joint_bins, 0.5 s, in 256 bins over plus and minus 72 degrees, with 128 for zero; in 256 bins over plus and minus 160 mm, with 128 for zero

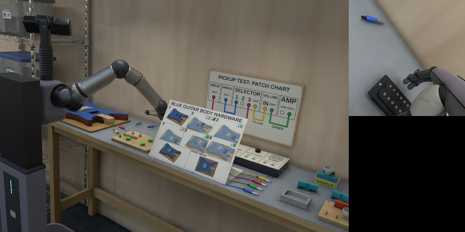R joints 146 38 -25 90 41 -22 -85, 498 -439 40, 0 0 -100, 100 7 0, 60, tips 12 3 105, 20 76 106, 5 76 105, -8 34 55. Torso joints 773. Base. Camera -936 -1417 655, 80 52 -28, 56 -82 8

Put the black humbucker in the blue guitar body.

127 129 129 127 128 128 128 191 128 128 128 128 128 128 128 128 128 128 128 128 128 128 128 128
